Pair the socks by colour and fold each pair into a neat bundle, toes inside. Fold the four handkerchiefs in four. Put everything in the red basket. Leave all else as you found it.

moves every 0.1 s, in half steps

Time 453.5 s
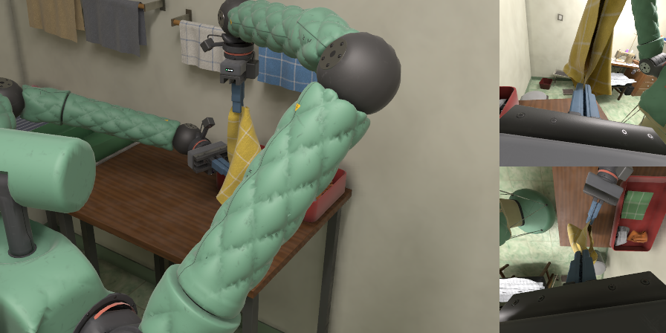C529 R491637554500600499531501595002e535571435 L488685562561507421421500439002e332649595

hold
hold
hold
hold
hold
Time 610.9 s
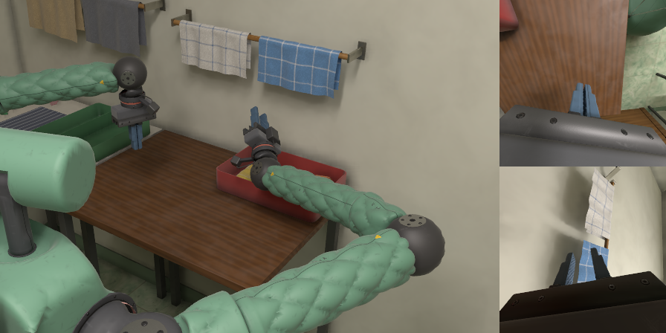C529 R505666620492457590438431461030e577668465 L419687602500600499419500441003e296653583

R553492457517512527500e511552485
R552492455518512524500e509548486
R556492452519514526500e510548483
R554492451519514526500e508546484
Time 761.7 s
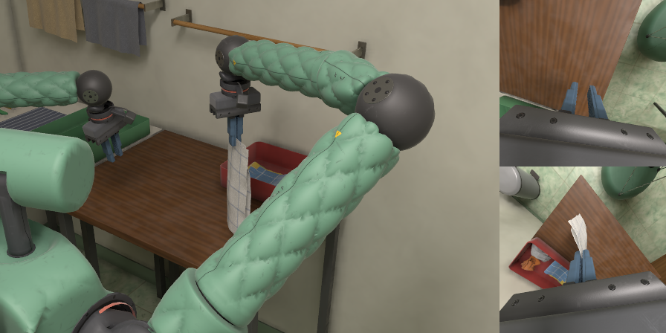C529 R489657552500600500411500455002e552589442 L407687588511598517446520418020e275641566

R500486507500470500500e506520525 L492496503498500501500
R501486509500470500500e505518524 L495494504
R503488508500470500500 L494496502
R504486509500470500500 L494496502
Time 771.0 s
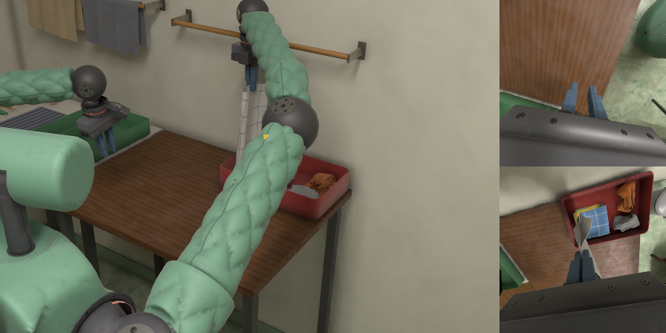C529 R498654632500600500583500444002e518625508 L402686592510598514446518418020e272643564

R520490480
R520494480
R523496481
R523496481
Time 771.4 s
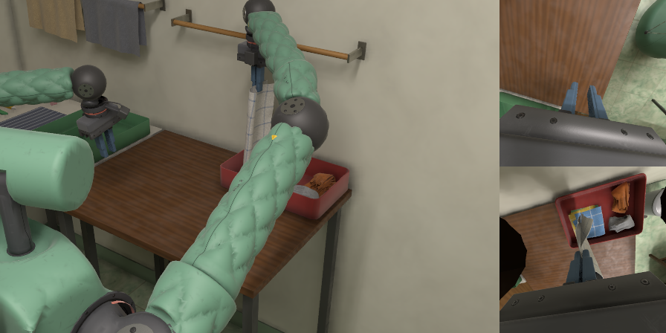C529 R503653628500600500583500444002e523623505 L401686592510598514446518418020e272643564

R523496481
R522496482
R522496482
R523496481
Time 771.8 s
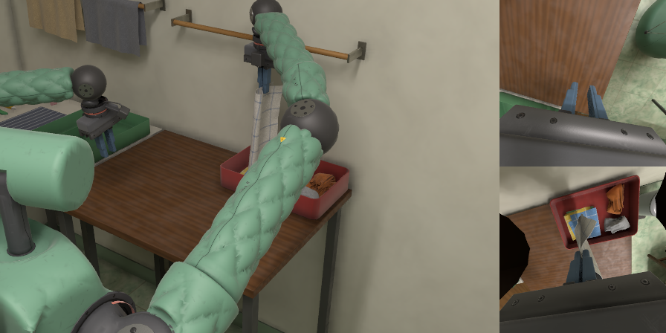C529 R508653625500600500583500444002e527623502 L401686592510598514446518418020e272643564

R523496481
R523496481
R522496482
R522496482
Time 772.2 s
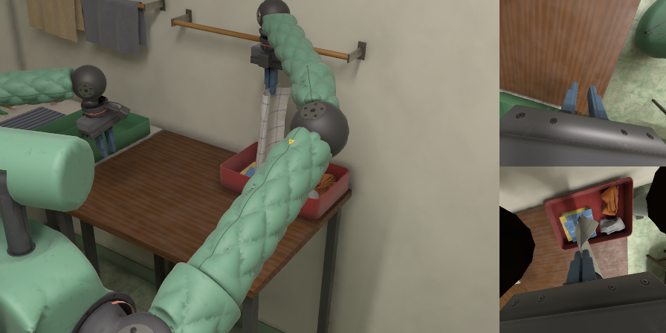C529 R512653622500600500583500444002e532623499 L402686592510598514446518418020e272643564

R522496482
R523498481
R522500482
R520504483
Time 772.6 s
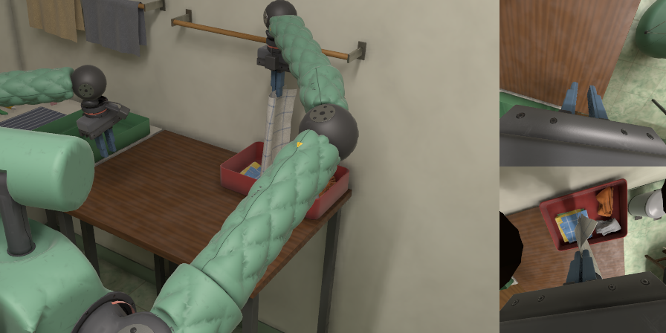C529 R517653619500600500583500444002e536623496 L402686592510598514446518418020e272643564

R517504485
R515502489
R507500493
hold
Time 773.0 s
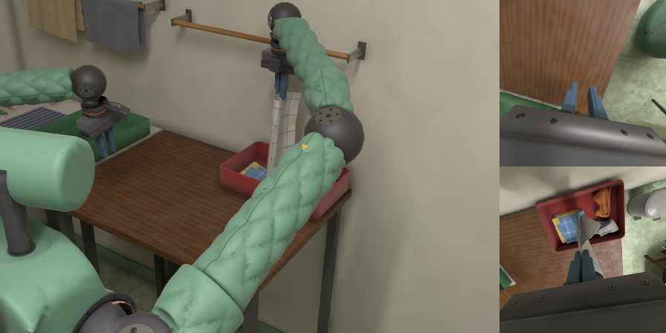C529 R519654618500600500583500444002e538624494 L401686592510598514446518418020e272644564

hold
hold
hold
hold
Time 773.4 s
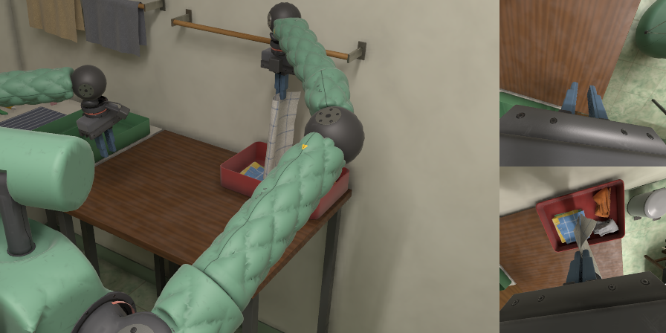C529 R519654618500600500583500444002e538624494 L401686592510598514446518418020e272644564

hold
hold
hold
hold
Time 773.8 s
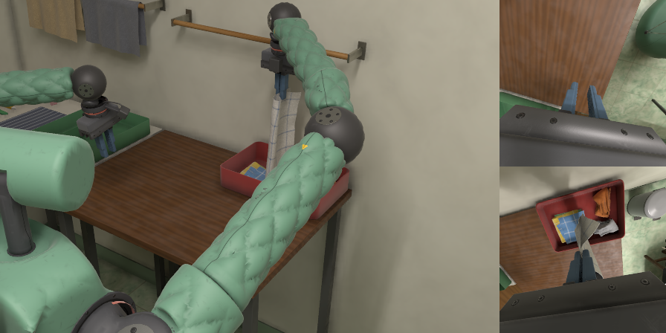C529 R519654618500600500583500444002e538624494 L401686592510598514446518418020e272644564

hold
hold
hold
hold
hold
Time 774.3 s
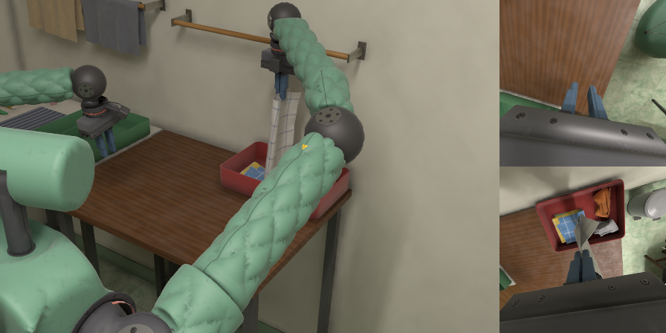C529 R519654618500600500583500444002e538624494 L401686592510598514446518418020e272644564

hold
hold
hold
hold
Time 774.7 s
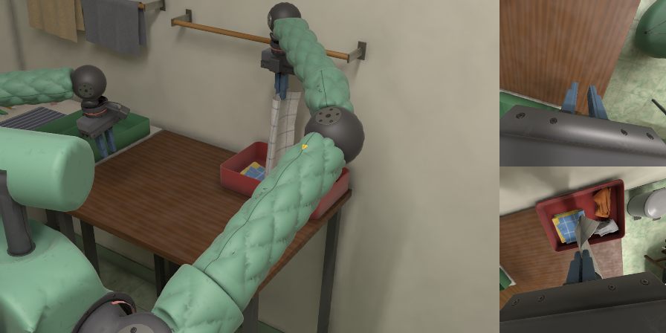C529 R519654618500600500583500444002e538624494 L401686592510598514446518418020e272644564

hold
R502504496
R500512497
R500522497
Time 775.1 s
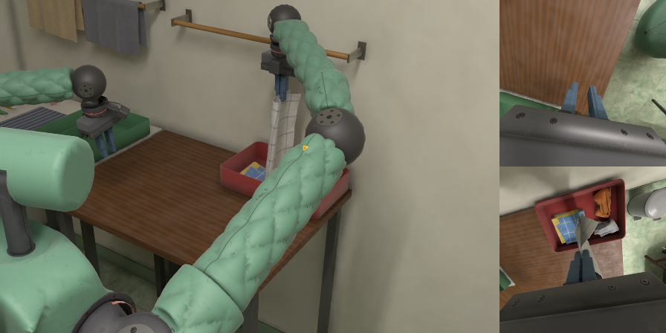C529 R519656618500600500583500444002e539624494 L401686592510598514446518418020e272644564

R499526498
R497524500
R493518500
R486512505500498497500
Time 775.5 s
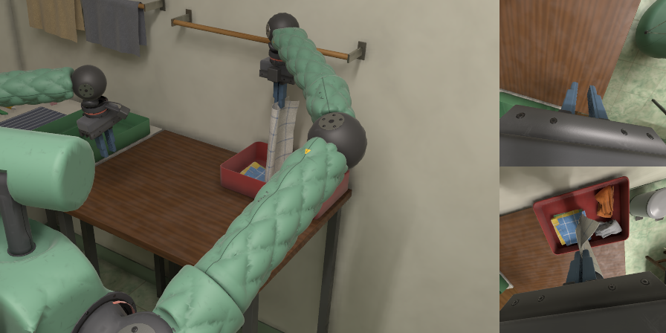C529 R518661619500600500583500444002e540627495 L402686592510598514446517418020e272644564

R481508508499498496500e465504533
R475506513496500495500e455506537
R473504514496500495500
R473508514498500497500
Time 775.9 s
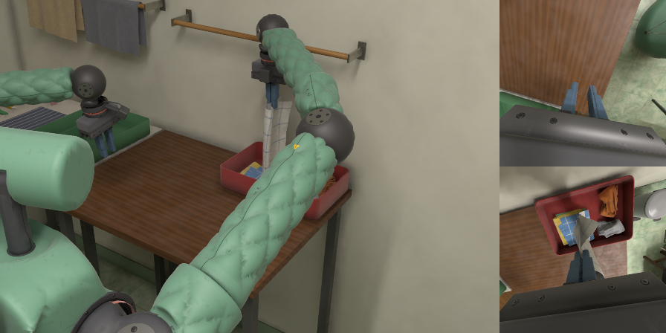C529 R513663622503600498583496445002e535626498 L401686592510598514446518418020e272643564

R475508513498500497500
R477508512499500496500
R477508512498500494500
R475510510
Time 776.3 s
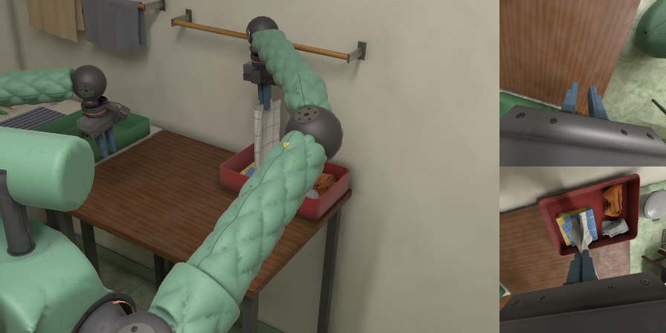C529 R508666625507600496583492445002e529627503 L402686592510598514446518418020e272643564

R477512512496500495500
R478512511
R478512511496500495500
R480512510
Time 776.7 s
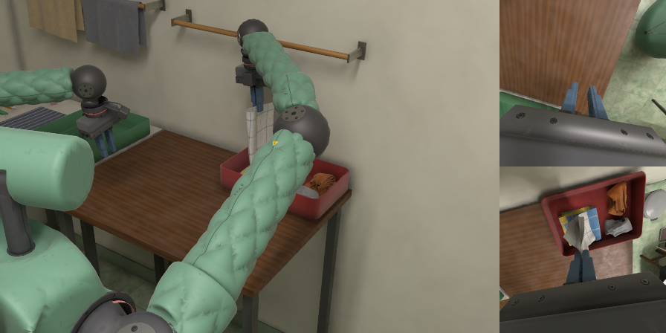C529 R503669628510599493583488445002e524628507 L401686592510598514446518418020e272643564

R478512511498500497500
R480512510499500496500
R480514510498500494500
R481514508
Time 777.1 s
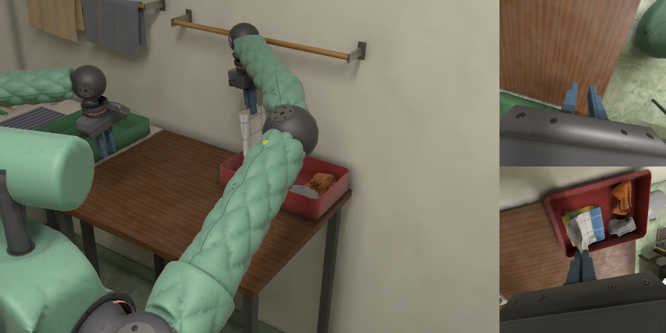C529 R499672631513599492582485445002e519630510 L401686592510598514446518418020e272643564

R481516508498500497500
R481516508498500497500
R483516510498500497500
R481518508498500497500
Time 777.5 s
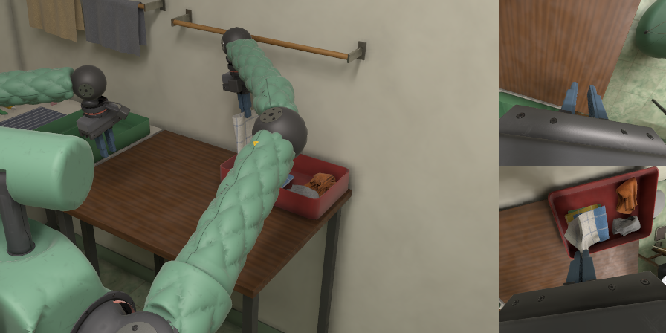C529 R495676634514599490582483445002e513633514 L401686592510598514446518418020e272643564

R481518508
R483520507499500496500
R483518507
R486514505499500498500
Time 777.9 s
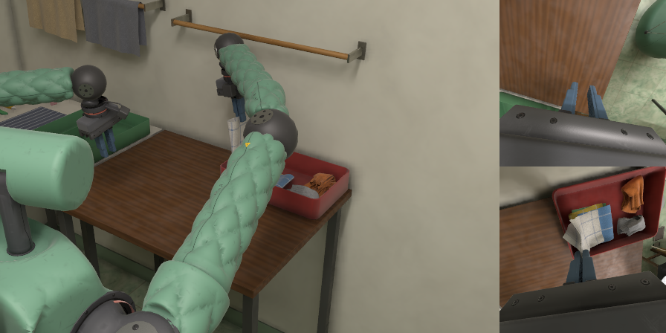C529 R491681636517598489582480446002e509635517 L401686592510598514446518418020e272643564

R491510501499500498500
hold
hold
hold
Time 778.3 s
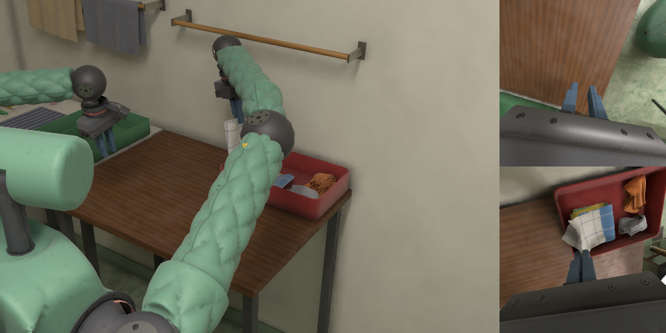C529 R490682637517598489581479446002e507636518 L401686592510598514446518418020e272643564

R500498497
hold
hold
hold
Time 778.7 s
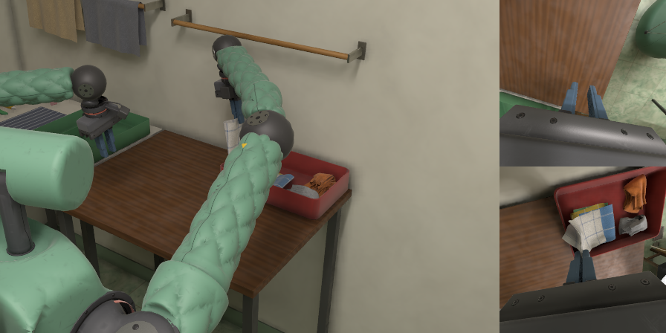C529 R490682637517598489581479446002e507636518 L401686592510598514446518418020e272643564

R501496494
hold
R504498492501500502500
R509498491502500503500
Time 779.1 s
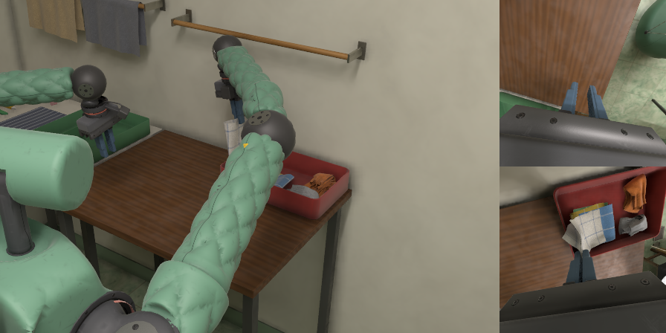C529 R491682636517598489582480446002e508636518 L401686592510598514446518418020e272643564

R517500485505500506500
R520502483505500511500
R523504481505500511500
R522506482507500510500
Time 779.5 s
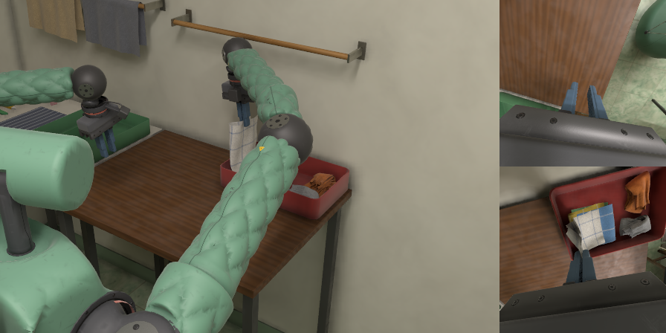C529 R494683634511599492583486445002e516636514 L402686592510598514446518418020e272643564

R520506483507500510500
R521506485508500511500
R520508483507500513500e526516491
R520508483505500511500e523516491
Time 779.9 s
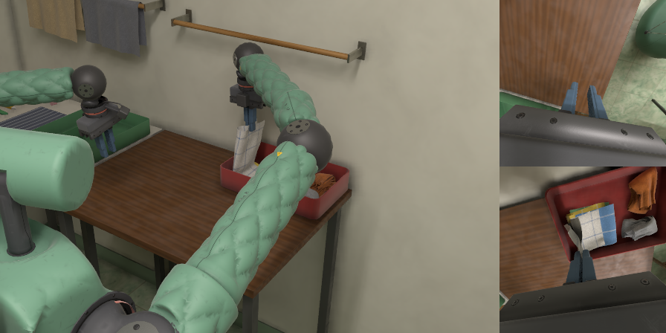C529 R499686631503600498583496445002e526637509 L401686592510598514446518418020e272643564

R518508484507500510500
R517512485508500511500
R518514484508500511500
R519516486508500511500
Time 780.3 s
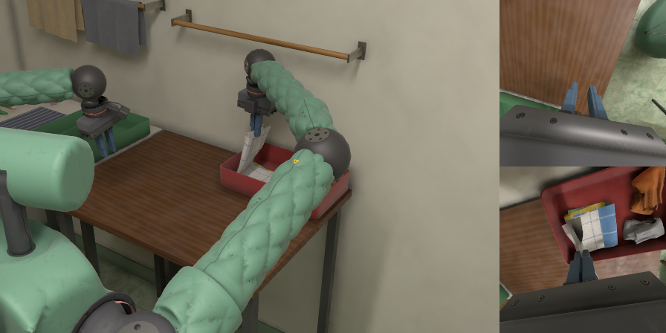C529 R502689629496600503583505445002e535639504 L402686592510598514446518418020e272644564

R515516487508500511500
R515518487507500513500
R513518488507500513500
R513518488508500511500
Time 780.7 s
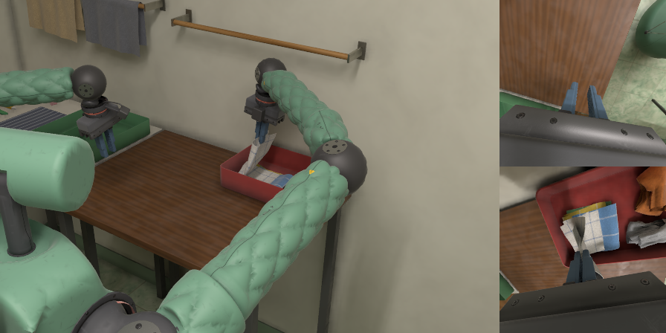C529 R505693627487599508582515445002e543644499 L401686592510598514446518418020e272644564

R512520489508500511500
R510520490507500510500
R510520490507500510500
R509520491506500508500
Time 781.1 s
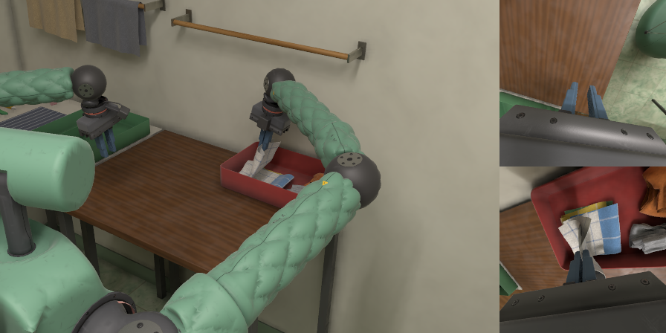C529 R508698625480597513581524446002e550649495 L401686592510598514446518418020e272644564

R509522491504500509500
R509522491506500508500
R509524491506500508500
R507524493506500508500
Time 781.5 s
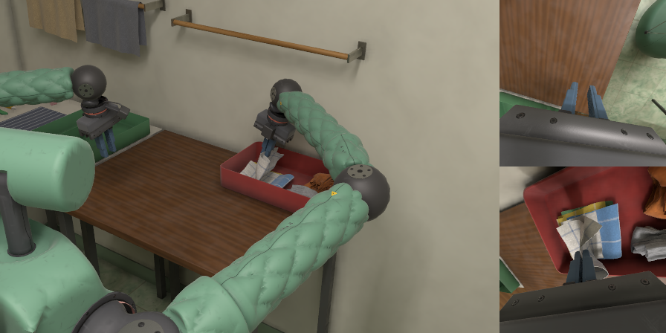C529 R509703624475595516579530447002e554654492 L402686592510598514446518418020e272644564

R505524494507500510500
R505524494507500510500
R504520495505500506500
R502514496504500505500
